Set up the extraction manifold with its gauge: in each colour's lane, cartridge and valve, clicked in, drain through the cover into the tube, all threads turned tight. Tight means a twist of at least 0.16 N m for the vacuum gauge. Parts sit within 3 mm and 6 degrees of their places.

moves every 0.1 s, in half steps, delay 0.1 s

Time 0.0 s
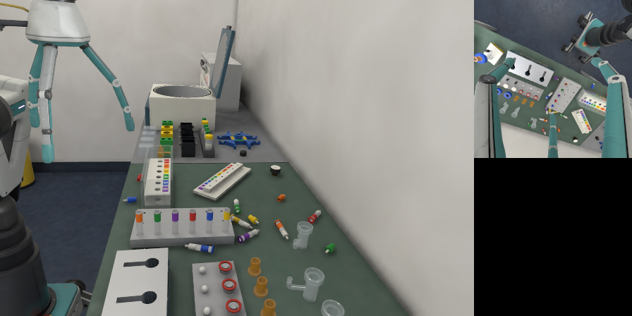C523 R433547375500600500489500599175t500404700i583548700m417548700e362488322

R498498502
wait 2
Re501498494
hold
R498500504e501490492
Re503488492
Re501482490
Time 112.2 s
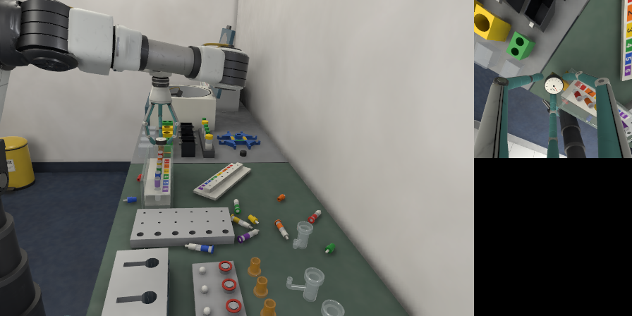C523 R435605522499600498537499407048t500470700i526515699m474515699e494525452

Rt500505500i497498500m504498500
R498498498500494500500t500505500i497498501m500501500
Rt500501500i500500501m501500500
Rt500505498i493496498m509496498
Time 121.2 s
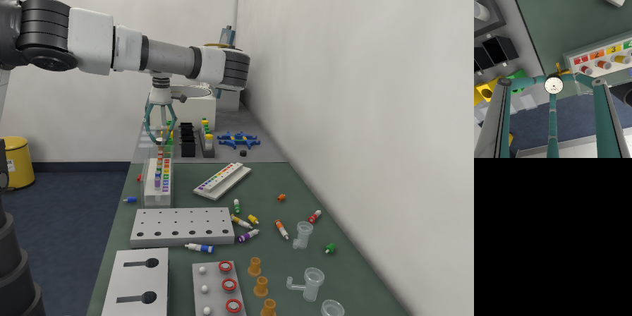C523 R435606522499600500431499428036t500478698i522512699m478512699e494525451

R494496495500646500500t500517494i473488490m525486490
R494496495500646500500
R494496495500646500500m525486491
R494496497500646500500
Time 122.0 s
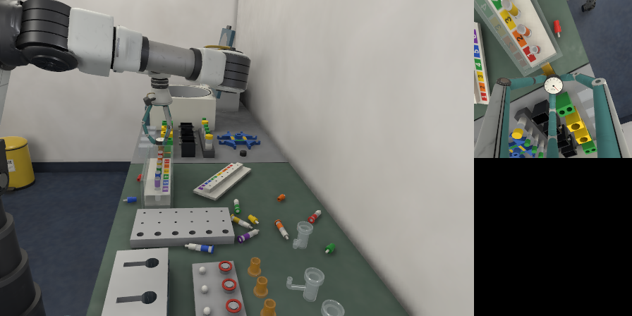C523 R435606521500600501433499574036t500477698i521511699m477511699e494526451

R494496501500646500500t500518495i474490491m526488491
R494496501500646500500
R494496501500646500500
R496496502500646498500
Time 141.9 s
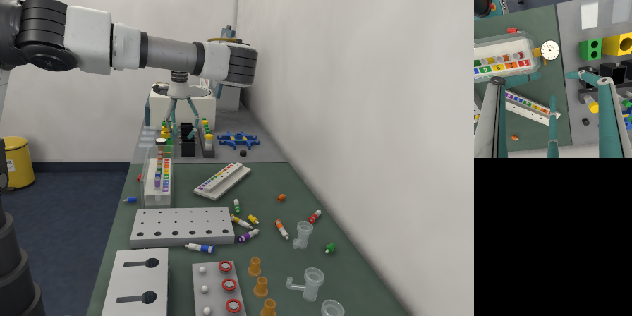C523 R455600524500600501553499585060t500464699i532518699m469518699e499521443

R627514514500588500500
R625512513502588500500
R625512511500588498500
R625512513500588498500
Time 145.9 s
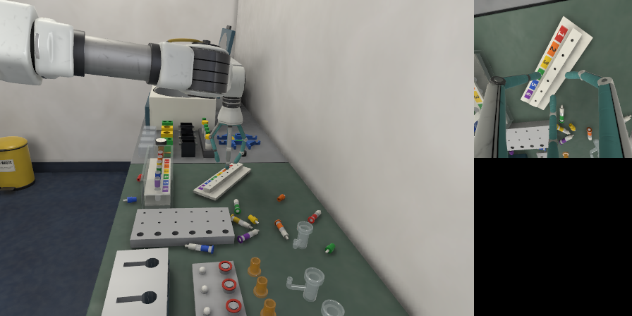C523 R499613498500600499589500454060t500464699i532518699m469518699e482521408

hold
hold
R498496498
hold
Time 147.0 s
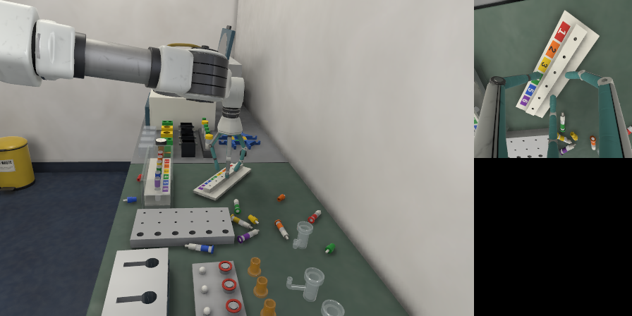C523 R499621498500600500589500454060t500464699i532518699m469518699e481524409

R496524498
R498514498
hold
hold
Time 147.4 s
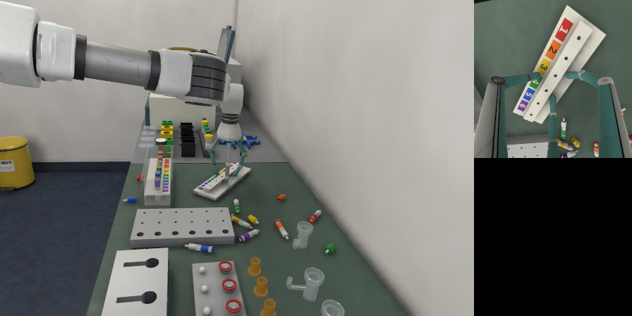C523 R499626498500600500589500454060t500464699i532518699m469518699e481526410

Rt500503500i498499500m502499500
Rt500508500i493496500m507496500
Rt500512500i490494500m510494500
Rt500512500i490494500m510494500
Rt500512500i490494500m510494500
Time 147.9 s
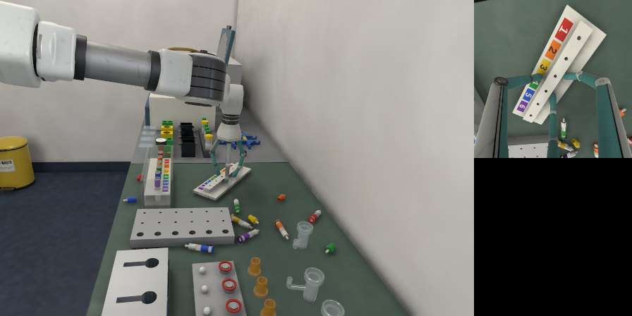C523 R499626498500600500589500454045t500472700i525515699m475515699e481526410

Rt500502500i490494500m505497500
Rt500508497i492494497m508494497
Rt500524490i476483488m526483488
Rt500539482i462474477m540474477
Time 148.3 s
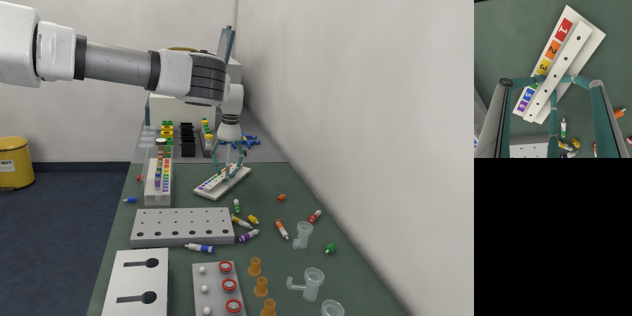C523 R499626498500600500589500454031t500476700i517511700m482512699e481526410

Rt500542481i463472477m537472477
Rt500542481i475471483m523471484
Rt500539483i469473479m530473479
hold
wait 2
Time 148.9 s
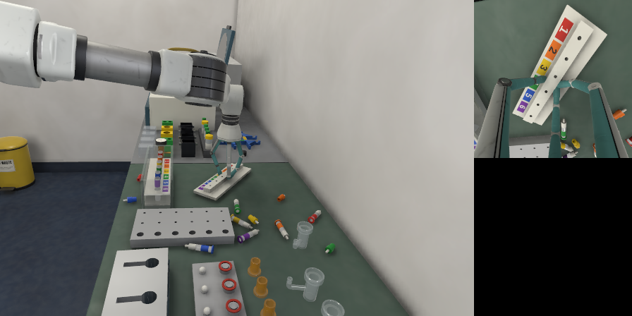C523 R499626498500600500589500454018t500479698i504511695m496512694e481526410

hold
R496492496
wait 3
R498472498
R498448498
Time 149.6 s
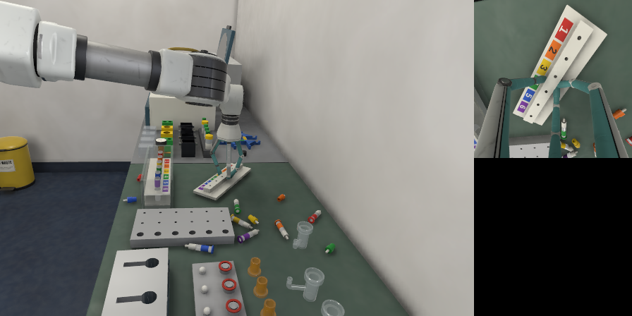C523 R499626498500600500589500454018t500479698i504511695m497512694e481525410

R498414498
R494388497
R485368493500496500500
R469360487500490500500
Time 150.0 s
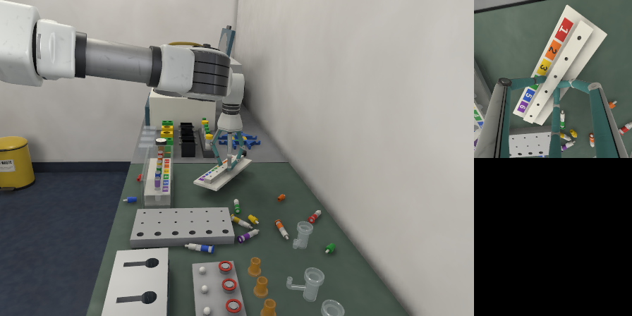C523 R499615498500600500589500454018t500479698i504511695m497512694e482522408

R440374474500480500500
R413394466500472500500
R386428455500462502500
R372456450498456502500
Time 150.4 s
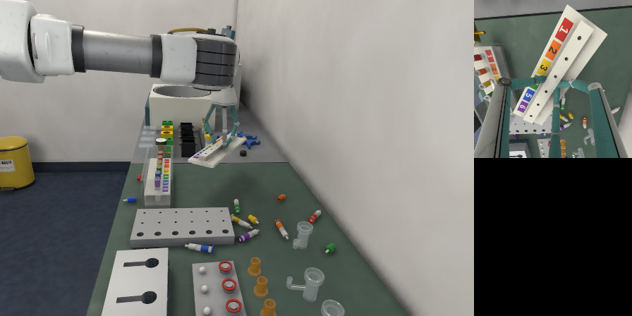C523 R490594495500600501593500463018t500479698i504511695m497512694e485514401

R362480447498452502500
R360490447498452502500
R362494447500452502500
R372496450500456502500
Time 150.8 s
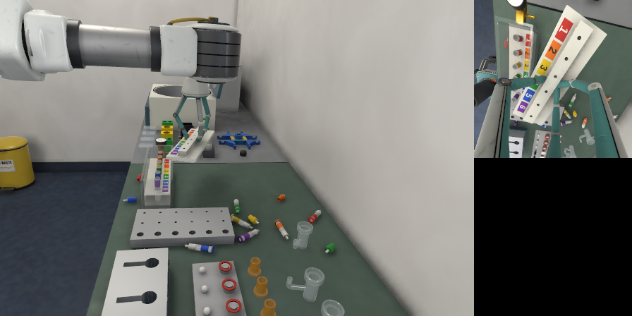C523 R471589488500600500599500486018t500479698i504511695m497512694e487510396

R392500456500462502500
R415508466498470502500
R446520479498482502500
R471530487
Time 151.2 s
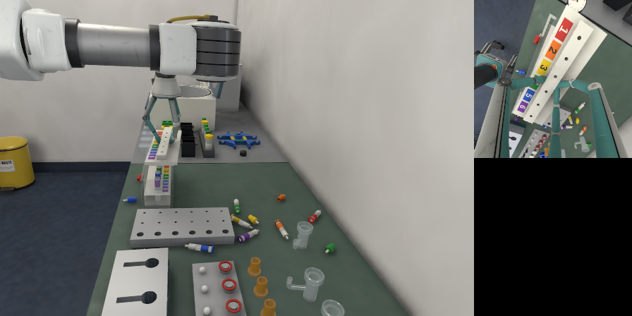C523 R448589479500600500599500514018t500479698i504511695m497512694e487510396

R489524493500496500500
hold
hold
Ri470472480m529472480
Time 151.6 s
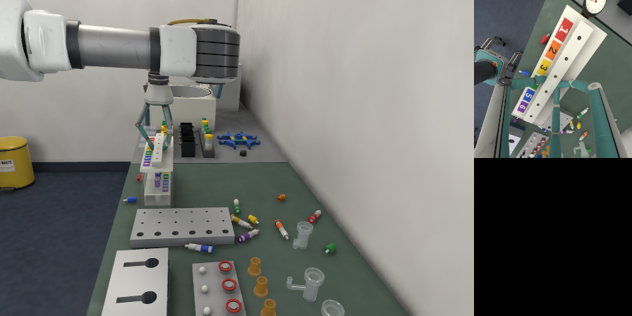C523 R445594478500600500598500518018t500479698i504511695m497512694e487511397

hold
hold
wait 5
R498496498
R498498498
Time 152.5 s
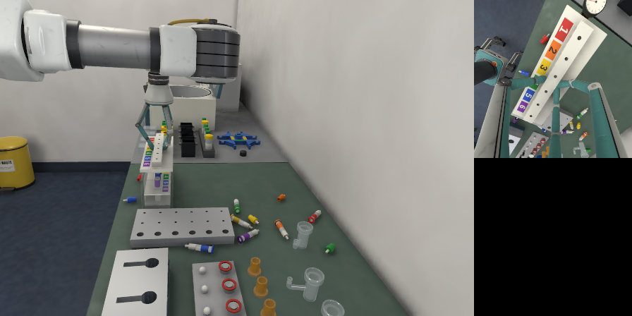C523 R445594478500600500598500518017t500479698i504511695m496511695e487511397

hold
hold
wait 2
R496498498
R496504496
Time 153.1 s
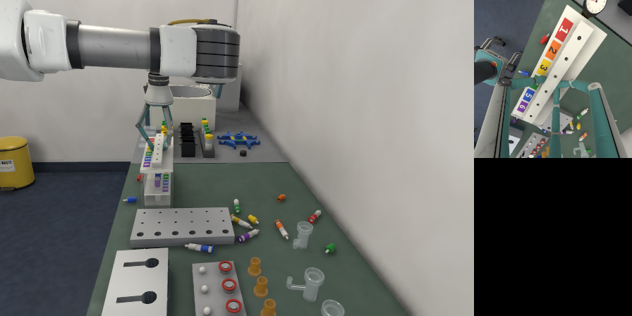C523 R445595478500600500598500518017t500479698i504511695m496511695e487511397

R496508496
R498508496
R498508496i471471479m529471479
R498510496502500502500
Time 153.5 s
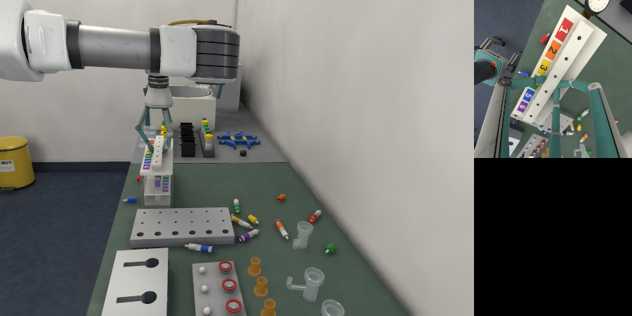C523 R445597478500600500598500518017t500479698i504511695m496511695e487512397

R498510498
R498508498
R498508498
R496508498
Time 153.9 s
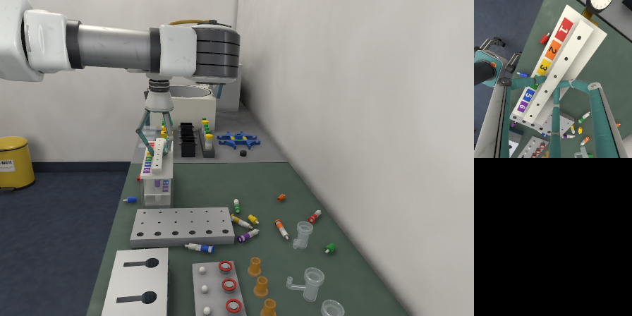C523 R445599478499600500598501518017t500479698i504511695m496511694e487512396

hold
R498500498
hold
hold
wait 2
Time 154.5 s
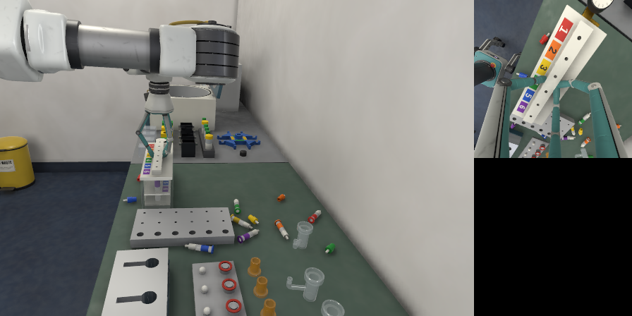C523 R444601478499600500598501518017t500479698i504511695m496511694e487512397

hold
R498494498
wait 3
R498498498t500526490i479482488m520482488
Rt500506498i495495498m505495498
Rt500499500i501500500m499500500
Rt500499500i502501500m498501500
Rt500499500i502501500
Rt500499500m498500500
Rt500493501i511503502m489503502
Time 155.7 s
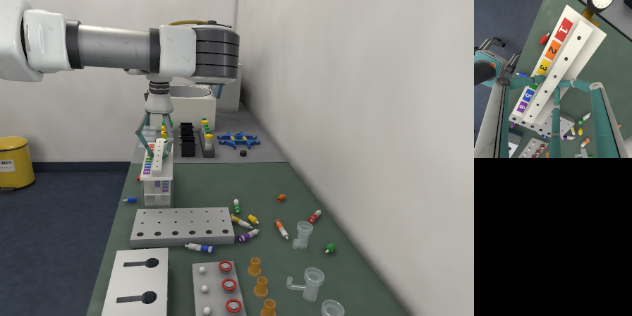C523 R445601478499600500598501518023t500476698i507513695m494513695e487512397

Rt500489501i518504503m480505504
Rt500488501i516503503m482503504
Rt500490501i509501502
R498494498t500495501i504499502m494499502
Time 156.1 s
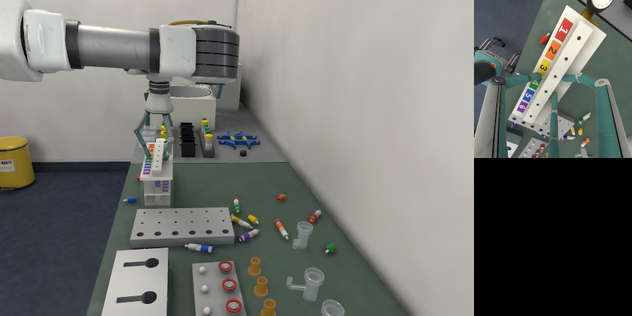C523 R445600478499600500598501518050t500464699i524516698m477516698e487512397

R496478496t500503500i503499501
R492464499t500509500i499498501m501498501
R483452509t500512500i495497500m505497500
R468454521t500512500m505497500
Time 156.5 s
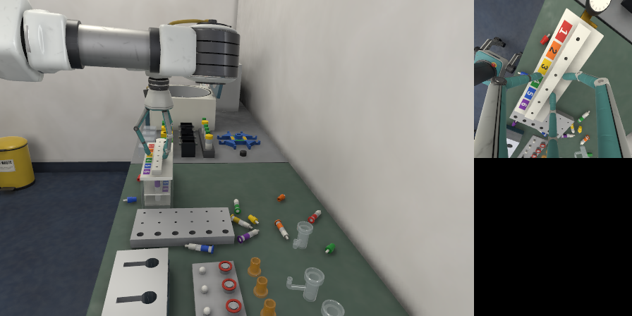C523 R444598478499600500598501518051t500466700i526515700m473515700e487512396

R448470539t500505500i495497500m505497500
R431484552t500503499i496498499m504498499
R422494557t500513496i482489494m518490494
R427496556t500501500i499499500m502499500
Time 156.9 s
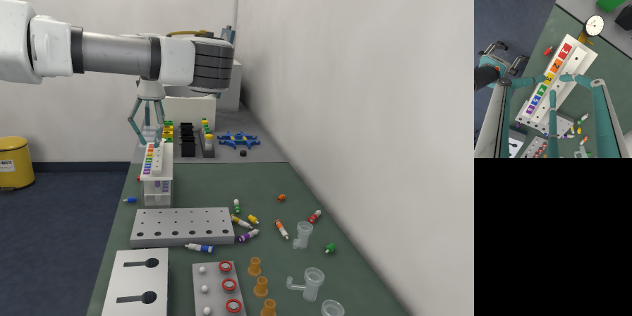C523 R435592485499600500598501518032t500477699i519511699m481511699e484517404

R440496545t500498502m496502502
R455498530t500494502
R474498516
hold
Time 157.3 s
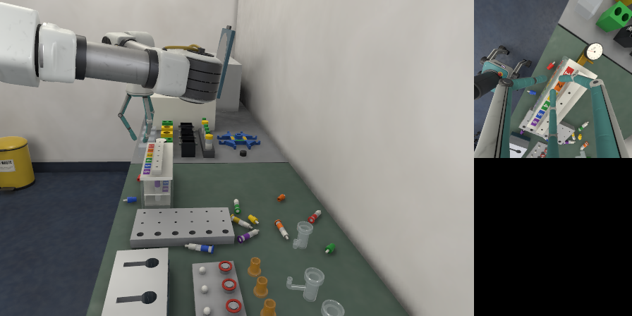C523 R425592493499600500598501518030t500478700i518510699m481510700e478525416

hold
hold
hold
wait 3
R500498496 B499501499
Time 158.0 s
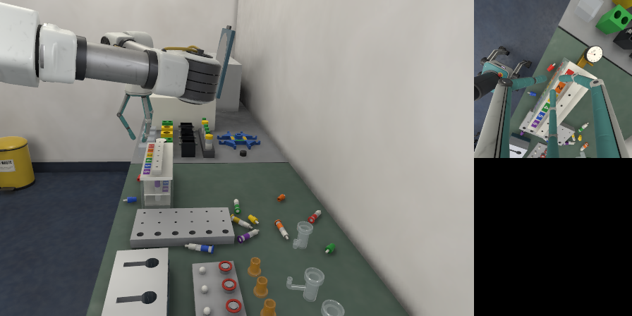C523 R425592493499600500598501518031t500478699i519510700m481511700e477526417

B495505495
R498496496 B487513489
B479521482
B471529476
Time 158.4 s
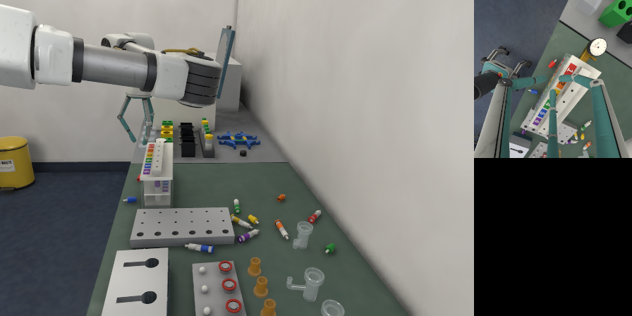C523 R426593490499600500599501517031t500478699i519510700m481511700e476526412

B465536470
B460541465
B457545461
B454547459
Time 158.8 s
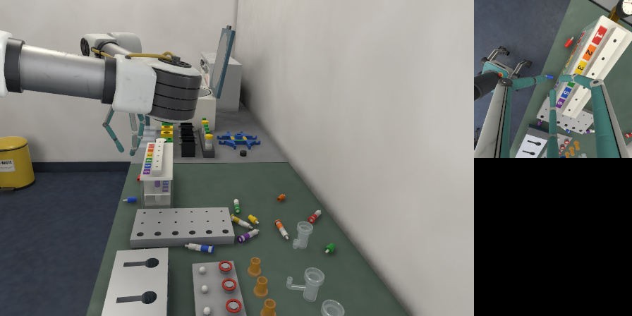C523 R424592461499600500600501507031t500478699i519510700m481511700e468526385

B453548459
B454548459
B456546460
B459542463
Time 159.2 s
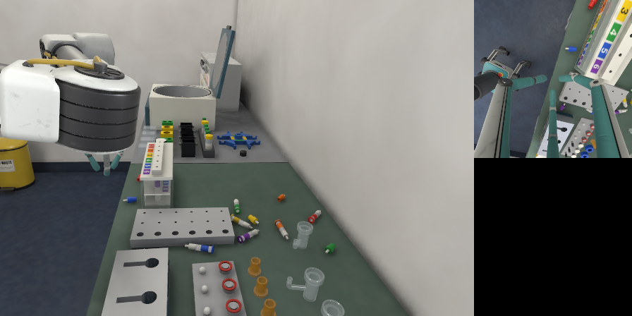C523 R419592428499600501600501495031t500478699i519510700m481511700e454526347

B463538467
B468532472
B475525478
B483517485
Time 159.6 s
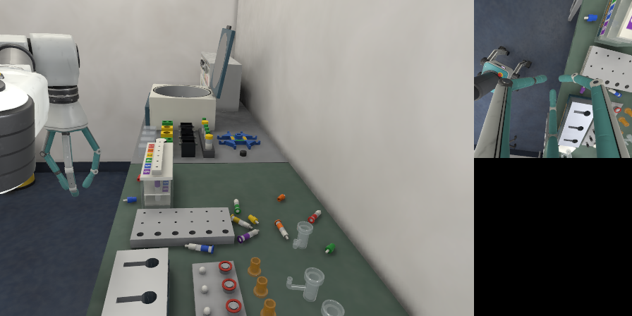C523 R412592403499600501599501485031t500478699i519510700m481511700e439526317

B491509492
hold
hold
hold
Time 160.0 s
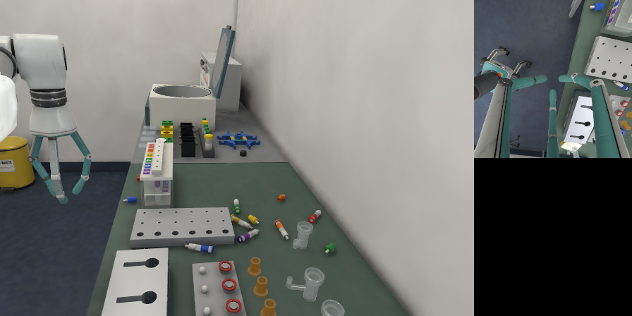C523 R411592398499600501599501483031t500478699i519510700m481511700e434526308

hold
hold
hold
hold
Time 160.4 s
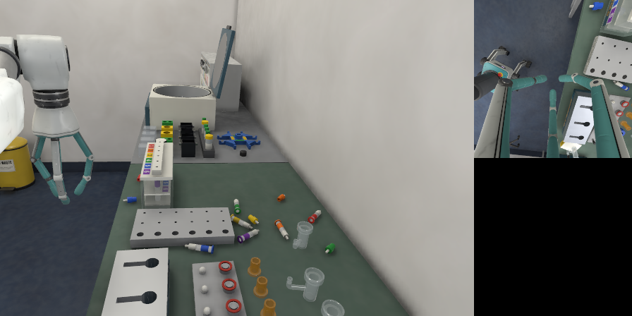C523 R412592398499600501599501483031t500478699i519510700m481511700e434526308

hold
hold
hold
R508502497502486500500i501501500
R520510496502470500500
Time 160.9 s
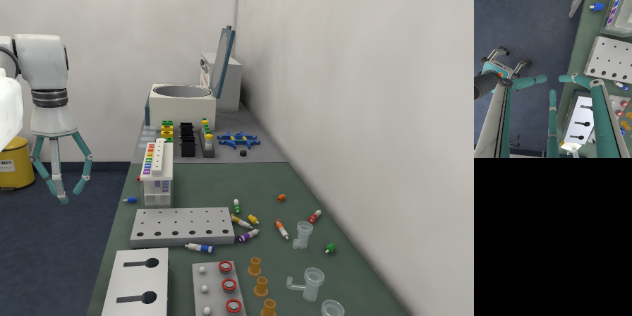C523 R411592398499600501599501483031t500478699i519510700m481511700e434526309

R539520493504448498500
R553528493506430499500
R569534490508412497500
R577538489511400495500
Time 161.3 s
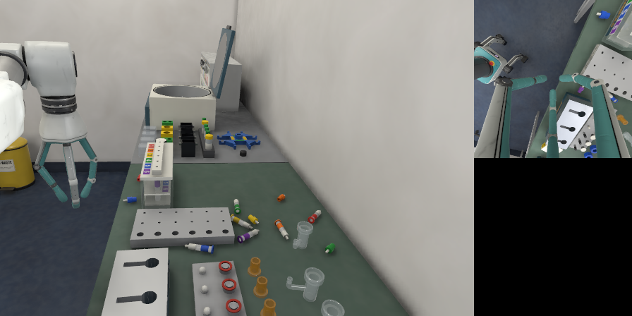C523 R415595398499600502600501504032t500478699i520511700m481511700e434525305

R583542488511392493500
R585544488511388491500
R585544490511386489500
R585544490511388489500
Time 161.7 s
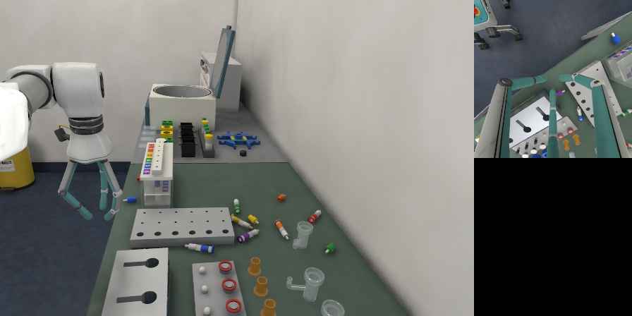C523 R431603396499600508575496566032t500478699i520511700m481511700e435522299

R579540489511394487500
R571538488509406487500
R557540491509422489500
R543546494507440491500
